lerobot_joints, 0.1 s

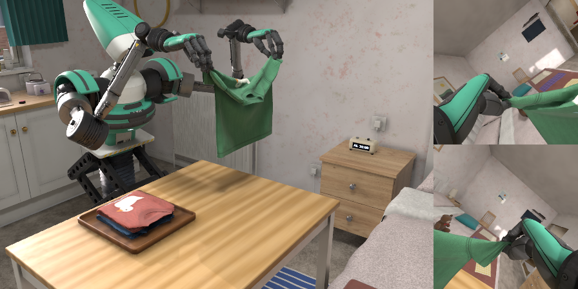R joints 90 26 -33 109 27 -90 36, 610 -105 441, 64 7 -77, 76 9 64, 0, tips 14 42 124, 22 50 126, 6 46 123, -12 47 122, -28 49 109. L joints 80 45 -20 111 44 -81 27, 607 245 432, 63 -8 -77, -77 8 -63, 0, tips 13 -41 124, 22 -51 126, 6 -53 126, -12 -47 122, -28 -49 109. Torso joints 171. Base. Camera 1342 -932 604, -61 72 -33, 77 64 -2
{"right_j1.pos": 89.7, "right_j2.pos": 26.3, "right_j3.pos": -33.2, "right_j4.pos": 108.8, "right_j5.pos": 27.2, "right_j6.pos": -89.5, "right_j7.pos": 35.8, "right_grip.pos": 0, "right_thumb_x.pos": 13.8, "right_thumb_y.pos": 42.0, "right_thumb_z.pos": 124.1, "right_index_x.pos": 21.6, "right_index_y.pos": 50.3, "right_index_z.pos": 125.7, "right_middle_x.pos": 6.0, "right_middle_y.pos": 46.3, "right_middle_z.pos": 123.3, "right_ring_x.pos": -12.4, "right_ring_y.pos": 47.2, "right_ring_z.pos": 121.9, "right_little_x.pos": -27.7, "right_little_y.pos": 49.3, "right_little_z.pos": 109.1, "left_j1.pos": 80.4, "left_j2.pos": 45.4, "left_j3.pos": -19.8, "left_j4.pos": 110.8, "left_j5.pos": 43.7, "left_j6.pos": -80.8, "left_j7.pos": 26.7, "left_grip.pos": 0, "left_thumb_x.pos": 12.9, "left_thumb_y.pos": -40.5, "left_thumb_z.pos": 124.5, "left_index_x.pos": 22.1, "left_index_y.pos": -50.6, "left_index_z.pos": 125.8, "left_middle_x.pos": 6.4, "left_middle_y.pos": -52.8, "left_middle_z.pos": 126.1, "left_ring_x.pos": -12.3, "left_ring_y.pos": -47.2, "left_ring_z.pos": 121.9, "left_little_x.pos": -28.0, "left_little_y.pos": -49.0, "left_little_z.pos": 109.5, "t1.pos": 170.9, "forward.pos": 0.0, "left.pos": 0.0, "turn_left.pos": 0.0}

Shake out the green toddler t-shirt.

{"right_j1.pos": 86.8, "right_j2.pos": 27.8, "right_j3.pos": -32.9, "right_j4.pos": 106.2, "right_j5.pos": 25.1, "right_j6.pos": -82.4, "right_j7.pos": 34.5, "right_grip.pos": 0, "right_thumb_x.pos": 21.6, "right_thumb_y.pos": 83.1, "right_thumb_z.pos": 98.6, "right_index_x.pos": 18.6, "right_index_y.pos": 25.2, "right_index_z.pos": 112.2, "right_middle_x.pos": 4.8, "right_middle_y.pos": 38.0, "right_middle_z.pos": 118.1, "right_ring_x.pos": -12.4, "right_ring_y.pos": 47.2, "right_ring_z.pos": 121.9, "right_little_x.pos": -27.7, "right_little_y.pos": 49.3, "right_little_z.pos": 109.1, "left_j1.pos": 78.6, "left_j2.pos": 42.8, "left_j3.pos": -22.4, "left_j4.pos": 108.7, "left_j5.pos": 37.6, "left_j6.pos": -75.3, "left_j7.pos": 28.0, "left_grip.pos": 0, "left_thumb_x.pos": 21.2, "left_thumb_y.pos": -82.5, "left_thumb_z.pos": 99.1, "left_index_x.pos": 18.2, "left_index_y.pos": -25.2, "left_index_z.pos": 112.9, "left_middle_x.pos": 5.2, "left_middle_y.pos": -39.0, "left_middle_z.pos": 118.8, "left_ring_x.pos": -12.3, "left_ring_y.pos": -47.7, "left_ring_z.pos": 121.9, "left_little_x.pos": -28.0, "left_little_y.pos": -49.0, "left_little_z.pos": 109.5, "t1.pos": 170.9, "forward.pos": 0.0, "left.pos": -0.1, "turn_left.pos": 0.0}
